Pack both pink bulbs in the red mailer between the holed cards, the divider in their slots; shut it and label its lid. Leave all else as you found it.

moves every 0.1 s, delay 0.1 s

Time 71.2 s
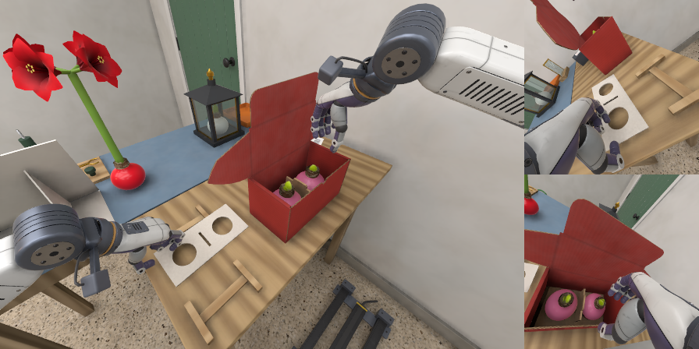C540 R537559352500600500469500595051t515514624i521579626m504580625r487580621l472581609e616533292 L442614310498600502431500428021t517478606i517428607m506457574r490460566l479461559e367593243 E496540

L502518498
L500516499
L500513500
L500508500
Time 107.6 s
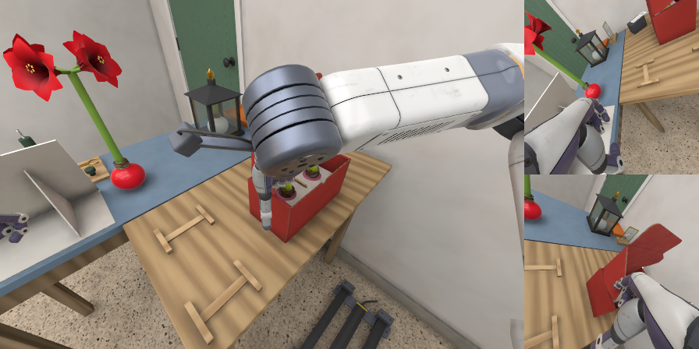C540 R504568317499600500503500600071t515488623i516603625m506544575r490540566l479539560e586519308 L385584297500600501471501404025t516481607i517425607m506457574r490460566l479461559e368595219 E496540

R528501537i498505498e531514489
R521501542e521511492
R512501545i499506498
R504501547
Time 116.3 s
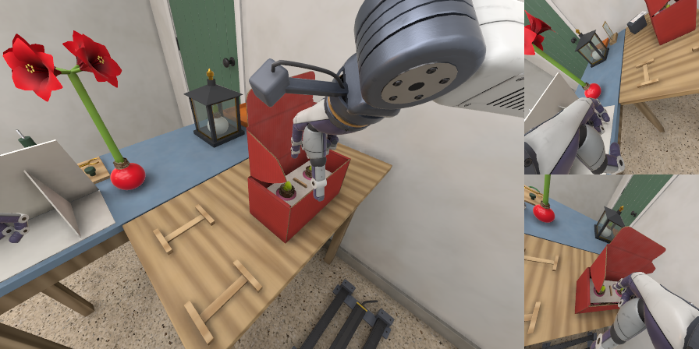C540 R518554319501600499482501598070t515488623i516601625m506544575r490540566l479539560e605522297 L385584297500600501471501404025t516481607i517425607m506457574r490460566l479461559e368595219 E496540

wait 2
B500499499
B505494491
B514484476
B523472460
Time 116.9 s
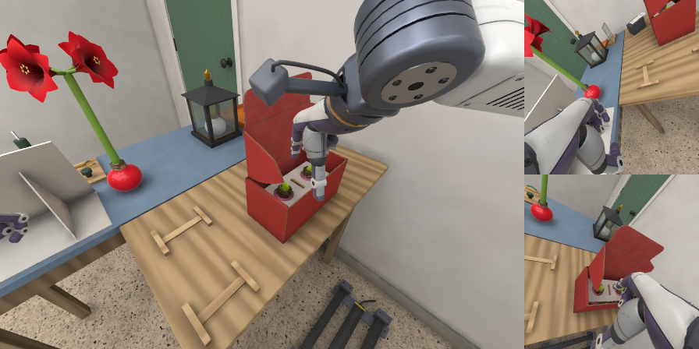C540 R518554319501600500482500598070t515488623i516601625m506544575r490540566l479539560e604522298 L385585297500600501471501404025t516481607i517425607m506457574r490460566l479461559e368595218 E496540

R505502504500500501500 B532464447
B539460438
B543459434
B543463437
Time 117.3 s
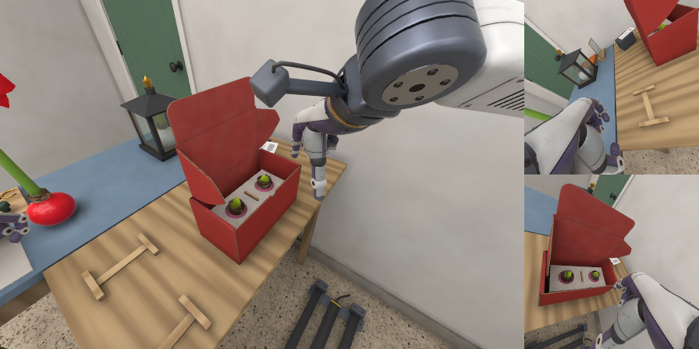C540 R518554319500600500482500598070t515488623i516601625m506544575r490540566l479539560e601522297 L385584297500600501471500404025t516481607i517425607m506457574r490460566l479461559e366595213 E496540

B539470445
B532478456
B521487471
B508495488
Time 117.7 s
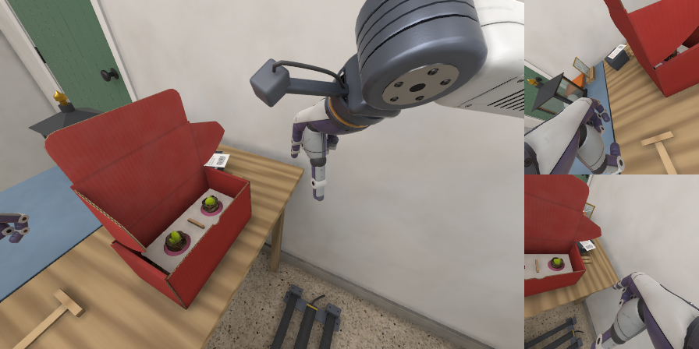C541 R518555319500600499482501598070t515488623i516601625m506544575r490540566l479539560e603522296 L385584296500600500471500404025t516481607i517425607m506457574r490460566l479461559e367595215 E496540

hold
hold
hold
hold
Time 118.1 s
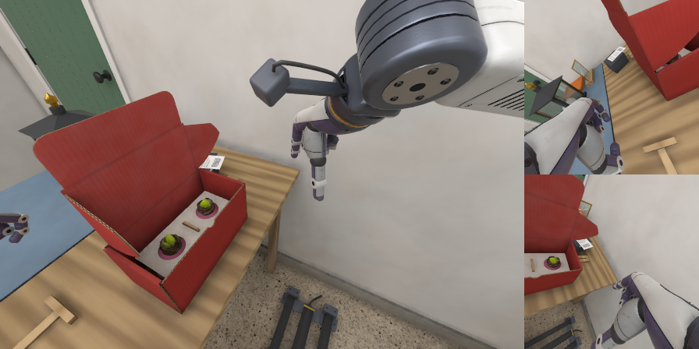C540 R518554319500600500482500598070t515488623i516601625m506544575r490540566l479539560e605522298 L385584297500600501471501404025t516481607i517425607m506457574r490460566l479461559e368595220 E496540

hold
hold
hold
hold
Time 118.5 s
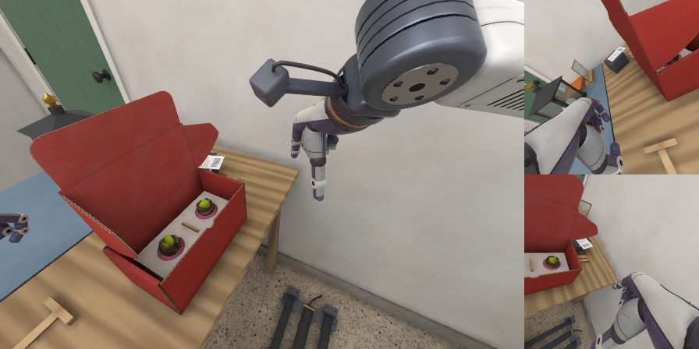C540 R518554319500600500482500598070t515488623i516601625m506544575r490540566l479539560e605522297 L385584297500600501471501404025t516481607i517425607m506457574r490460566l479461559e368595219 E496540

hold
hold
hold
hold
hold
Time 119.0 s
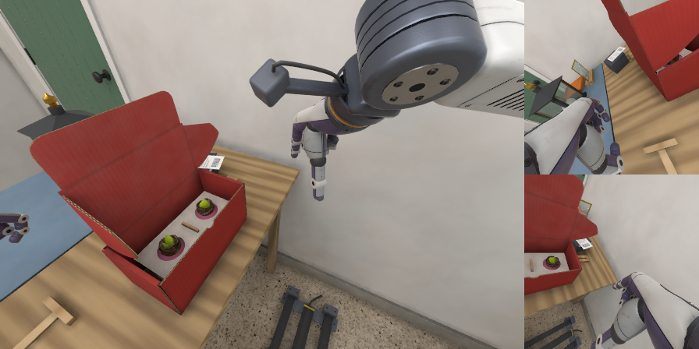C540 R518554319500600500482500598070t515488623i516601625m506544575r490540566l479539560e605522297 L385584297500600501471501404025t516481607i517425607m506457574r490460566l479461559e368595219 E496540

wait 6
E505501
E526505
E558512
E589519
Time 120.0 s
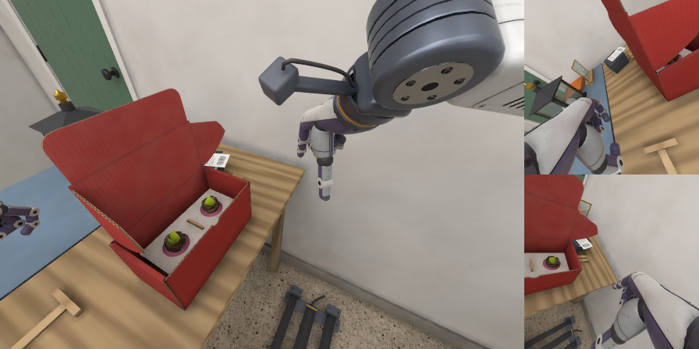C541 R523554318500600500487500599070t515488623i516601625m506544575r490540566l479539560e608522291 L389584303500600501466501406025t516481607i517425607m506457574r490460566l479461559e368595226 E500541

E607523
E606523
E584518
E551511
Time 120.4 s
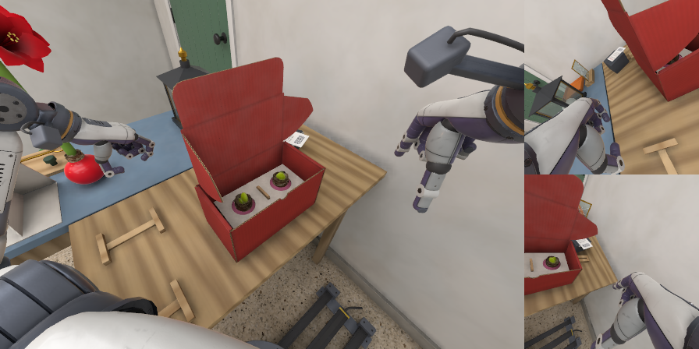C546 R558552300500600500530500595070t515488623i516601625m506544575r490540566l479539560e624520241 L430582343500600501430501429025t516481607i517425607m506457574r490460566l479461559e379593282 E524546

hold
hold
hold
hold
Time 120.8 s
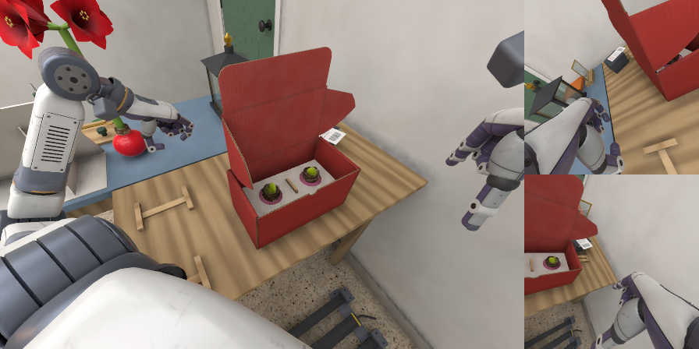C548 R566552293500600500542500591070t515488623i516601625m506544575r490540566l479539560e625519225 L444582351500600501421501438025t516481607i517425607m506457574r490460566l479461559e386593297 E531547

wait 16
R501501506501498500500
R503501514501495501500
R505502526502492501500
R506501536503488501500
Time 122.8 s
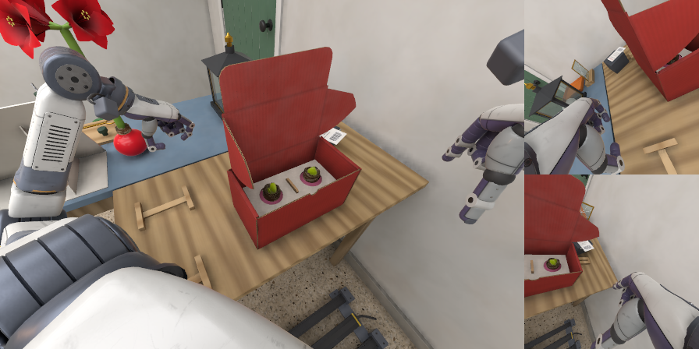C548 R567552297499600501537500593070t515488623i516601625m506544575r490540566l479539560e625521226 L444582351500600501421501438025t516481607i517425607m506457574r490460566l479461559e386593297 E532547

R506500544503485501500
R506498548503483500500
R506496550503482500500e496510520
R504496550503482500500e493507523
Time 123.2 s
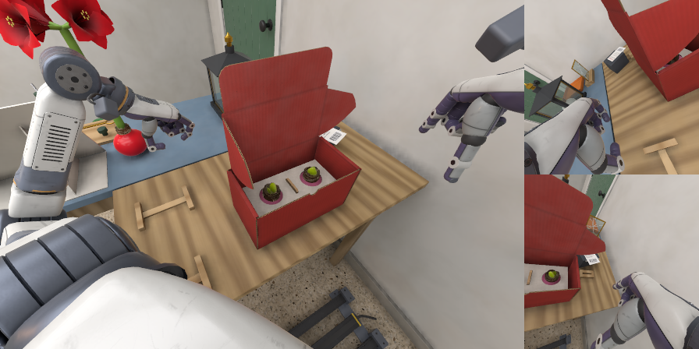C548 R570552315498600504517497599070t515488623i516601625m506544575r490540566l479539560e625526232 L444582351500600501421501438025t516481607i517425607m506457574r490460566l479461559e386593297 E532547

R501496551502482500500
R498497551501482499500
R496498551501482499500
R494500551500482499500
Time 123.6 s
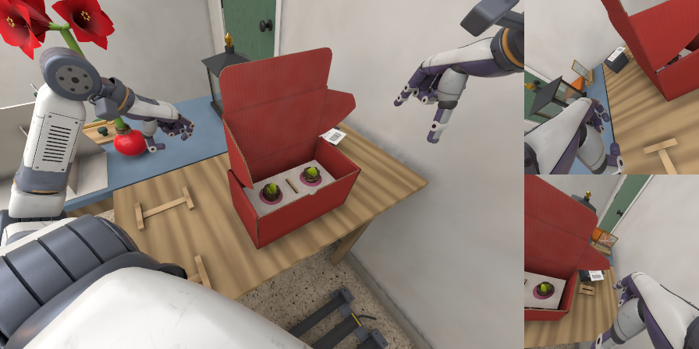C548 R570550336498600504491496599070t515488623i516601625m506544575r490540566l479539560e621529244 L444582351500600501421501438025t516481607i517425607m506457574r490460566l479461559e386593297 E532547

R492503551499482499500
R490504551499483498500
R490505548499484498500
R491505542499486499500
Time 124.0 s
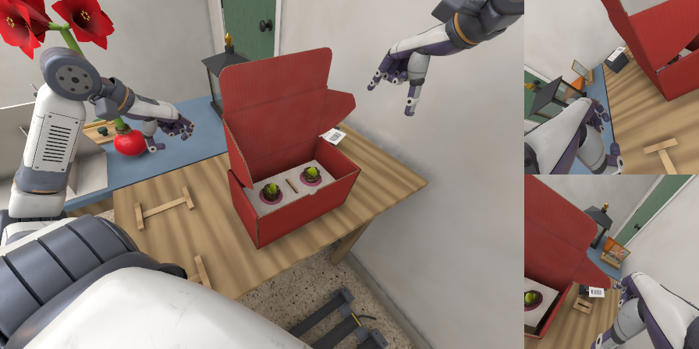C548 R567552357499600502466498594070t515488623i516601625m506544575r490540566l479539560e610532261 L444582351500600501421500438025t516481607i517425607m506457574r490460566l479461559e386593297 E532547

R493505531499489499500
R495503520499493499500
R497501509500496500500
hold
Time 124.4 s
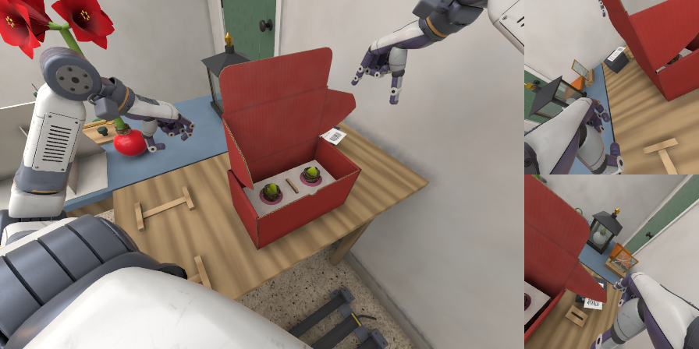C548 R565553368500600499453501588070t515488623i516601625m506544575r490540566l479539560e596533273 L444582351500600501421500438025t516481607i517425607m506457574r490460566l479461559e386593297 E532547

hold
hold
hold
hold
hold
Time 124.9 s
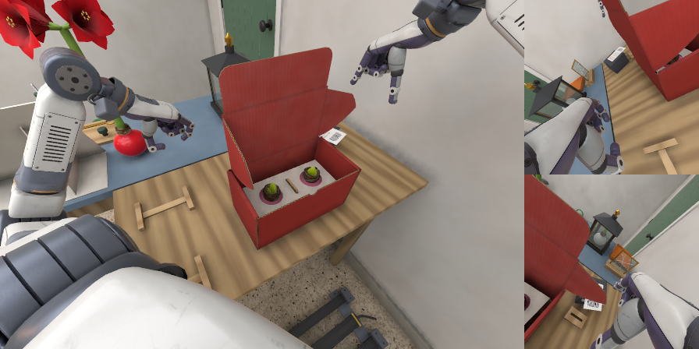C548 R565553368500600500453500588070t515488623i516601625m506544575r490540566l479539560e595533274 L444582351500600501421501438025t516481607i517425607m506457574r490460566l479461559e386593297 E532547

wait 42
R501507500
R502517498500500499500e508506496
R504529495
R506534490
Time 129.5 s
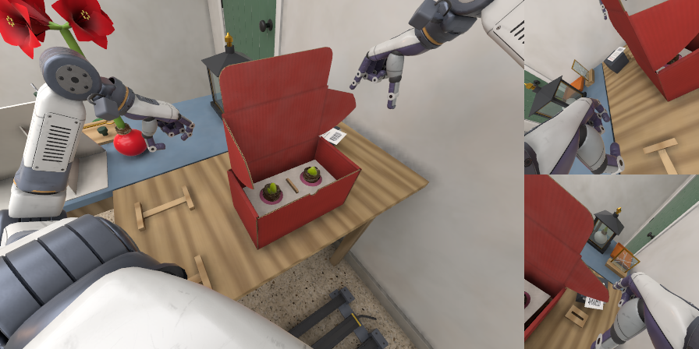C548 R566558368501600500453500588070t515488623i516601625m506544575r490540566l479539560e597534273 L444582351500600501421501438025t516481607i517425607m506457574r490460566l479461559e386592297 E532547

R511526477
R515511463
R512500454i500505498
R504498452i499506498e532498464
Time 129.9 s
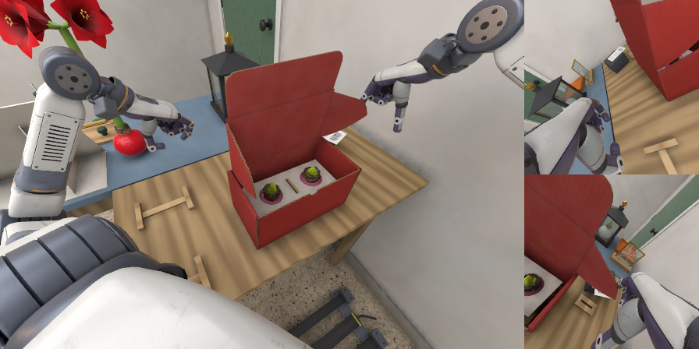C548 R570566357501600500453500588070t515488623i516602625m506544575r490540566l479539560e608541265 L444582351500600500421501438025t516481607i517425607m506457574r490460566l479461559e386592297 E532547

R494497453e525497469
R485497455i500505498e519498474
R477498459e512498482
R470499464e507496488
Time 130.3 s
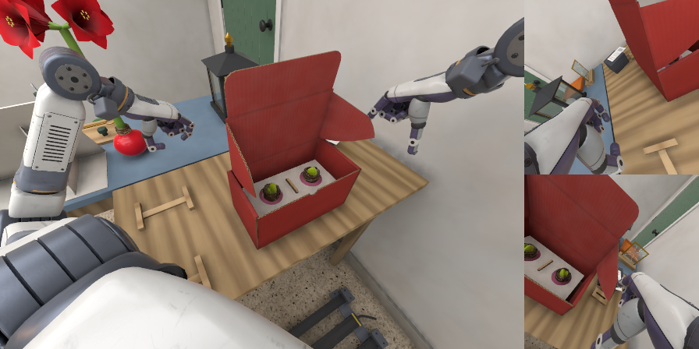C548 R567565338501600500453500588073t515488623i514607623m506544575r490540566l479539560e619541251 L444582351500600501421501438025t516481607i517425607m506457574r490460566l479461559e386593297 E532547

R463499470i501501500e501492496
R458500477
R454501486i501501500
R453501495
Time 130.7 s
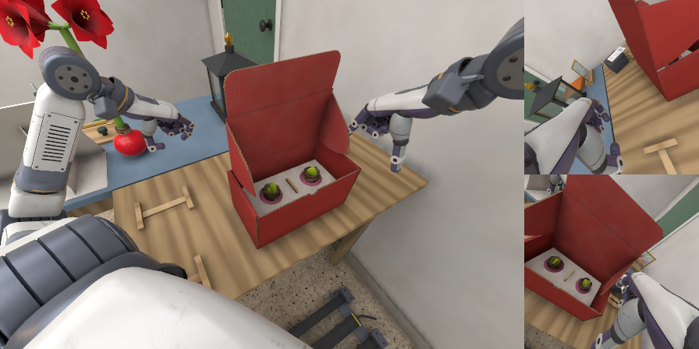C548 R551565327501600500453500588073t515488623i515608623m506544575r490540566l479539560e620538249 L444582351500600501421501438025t516481607i517425607m506457574r490460566l479461559e386592297 E532547

R453502504
R455503512i502499500
R458503520
R464502525e469495529
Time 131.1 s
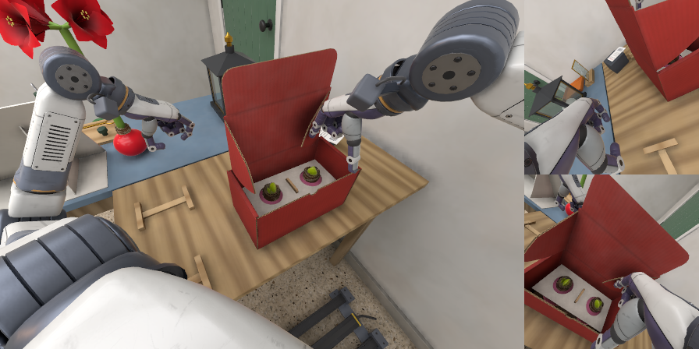C548 R532566329501600500453501588072t515488623i515604624m506544575r490540566l479539560e612535260 L444582351500600501421501438025t516481607i517425607m506457574r490460566l479461559e386592297 E532547

R474502523e475495521
R483502517i500505498
R492501509i500507497
Ri500508497
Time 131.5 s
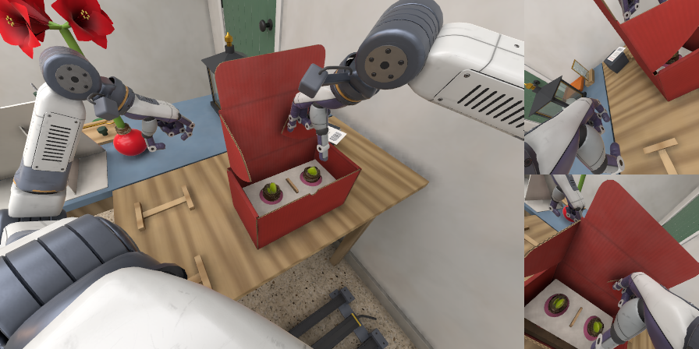C548 R522567338501600499453501588070t515488623i516600625m506544575r490540566l479539560e601533269 L444582351500600501421501438025t516481607i517425607m506457574r490460566l479461559e386592297 E532547

Ri500509496
R501500500i500510496
R504499496i500510496
R510498491i499510496
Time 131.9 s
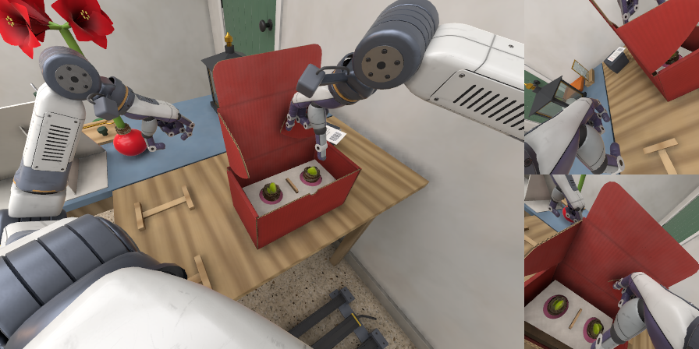C548 R522567338501600500453501588071t515488623i516603625m506544575r490540566l479539560e601533270 L444582351500600501421501438025t516481607i517425607m506457574r490460566l479461559e386592297 E532547

R518497484i499509496
R525497477
R531495475i500504498
R534493477i500503498
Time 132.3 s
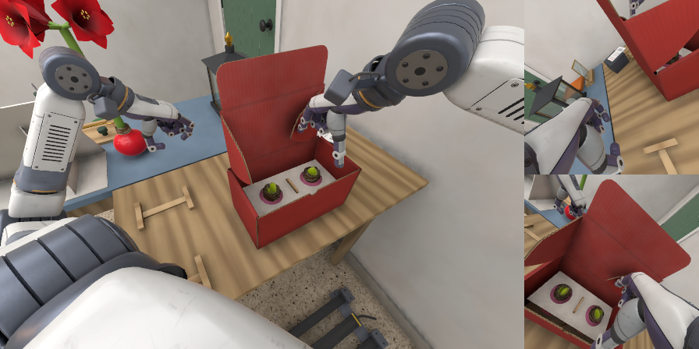C548 R530566330500600500453500588074t515488623i515609622m506544575r490540566l479539560e607534264 L444582351500600501421501438025t516481607i517425607m506457574r490460566l479461559e386593297 E532547

R537491481i500502499e525500470
R538490485i500499500e522499471
R537488489i500498501
R535489491
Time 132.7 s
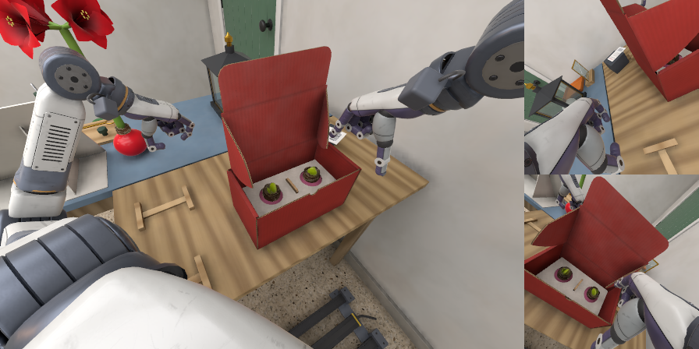C548 R546562323500600500453500588072t515487623i515606624m506544575r490540566l479539560e618535252 L444582351501600501421501438025t516481607i517425607m506457574r490460566l479461559e386593297 E532547

R527492494
R519494497
R509497499
hold
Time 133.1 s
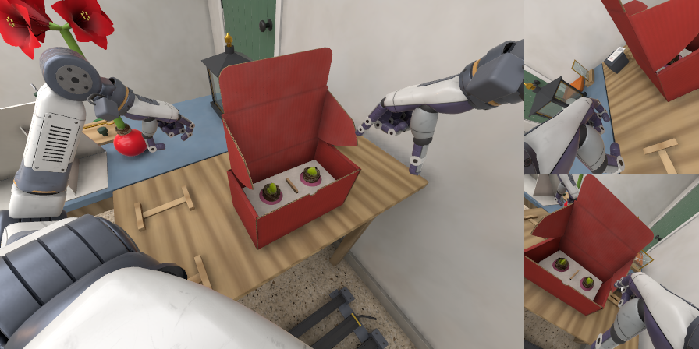C548 R556559320500600500453500588072t515487623i515606624m506544575r490540566l479539560e623536244 L444582351500600501421501438025t516481607i517425607m506457574r490460566l479461559e386593297 E532547

hold
hold
hold
R500493500
R500486500
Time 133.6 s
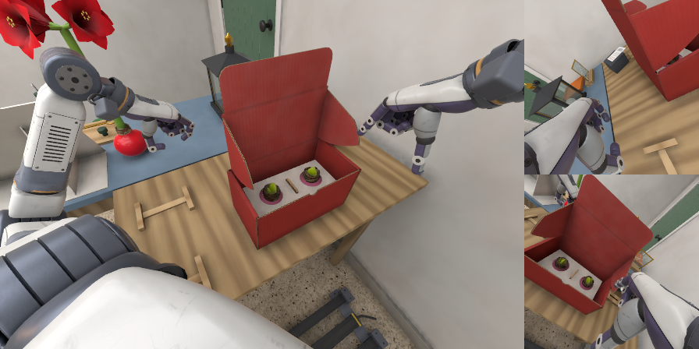C548 R556559320500600500453500588072t515487623i515606624m506544575r490540566l479539560e623536244 L444582351500600501421501438025t516481607i517425607m506457574r490460566l479461559e386593297 E532547

R500482500
R499483500
R500489500
hold
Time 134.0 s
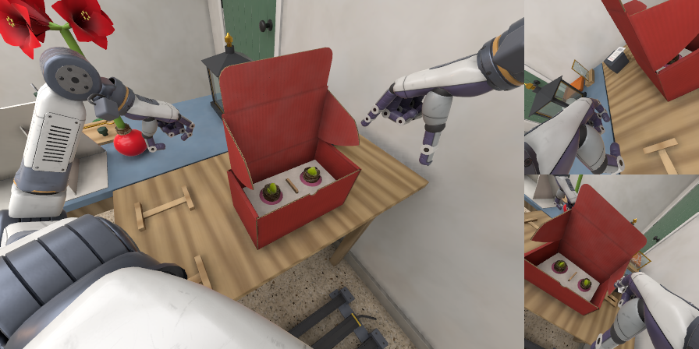C548 R556552320501600500453500588072t515487623i515606624m506544575r490540566l479539560e622533244 L444582351500600501421501438025t516481607i517425607m506457574r490460566l479461559e386593297 E532547

hold
hold
Ri501500500
Ri502500500m499501511r500499505
Ri504500500m498512532r499501525l501497512
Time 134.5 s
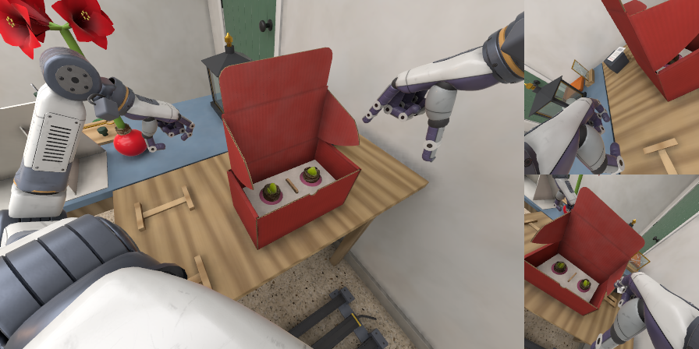C548 R556551320501600500453500588072t515487623i515606624m506544575r490540566l479539560e622533245 L444582351500600501421501438025t516481607i517425607m506457574r490460566l479461559e386593297 E532547

Ri505500500m498541547r496527550l499510537
Rm499554538r496561549l495542547
Rm500545517r498559529l492566528
Rm500527503r501541505l492555505
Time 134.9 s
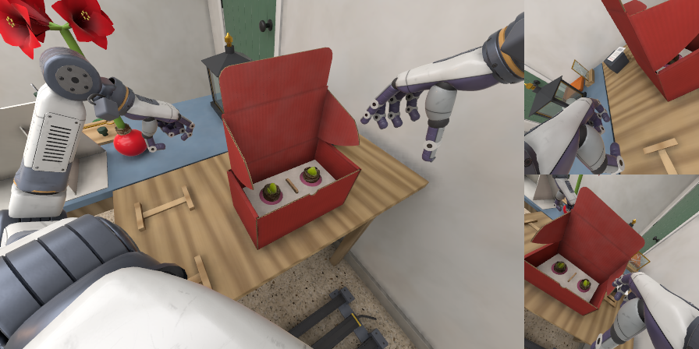C548 R556551320501600500453500588094t515487623i521605624m504587625r486579623l476561607e622533245 L444582351500600501421501438025t516481607i517425607m506457574r490460566l479461559e386593297 E532547

Rm500513499r501517498l498528493
Rm500507500l500508496
Rl501503498
hold
